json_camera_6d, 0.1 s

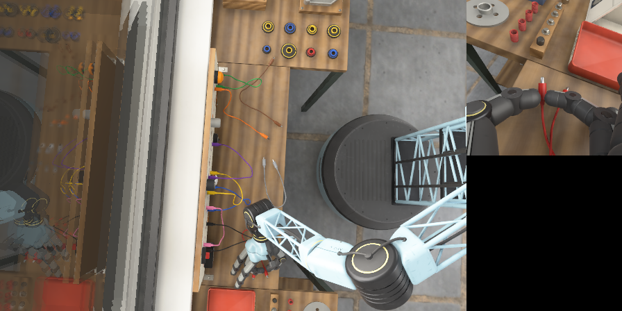R 113 413 1400, 10 82 57, -97 22 -14, 4, tips 0 -17 158, 30 109 169, 0 11 160, -30 108 170. Base. Camera 1467, 1 -9 -100
{"arm": {"position": [0.113, 0.413, 1.400], "rotation": [0.240, 0.535, -0.810, -0.965, 0.221, -0.140], "gripper": 0.004, "thumb": [0.000, -0.017, 0.158], "index": [0.030, 0.109, 0.169], "middle": [0.000, 0.011, 0.160], "ring": [-0.030, 0.108, 0.170]}, "base": [0.000, 0.000, 0.000]}

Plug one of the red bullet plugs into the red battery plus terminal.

{"arm": {"position": [0.111, 0.410, 1.385], "rotation": [0.210, 0.541, -0.814, -0.975, 0.178, -0.133], "gripper": 0.000, "thumb": [0.000, -0.008, 0.153], "index": [0.030, 0.102, 0.172], "middle": [0.000, -0.002, 0.153], "ring": [-0.030, 0.102, 0.173]}, "base": [0.000, 0.000, 0.000]}
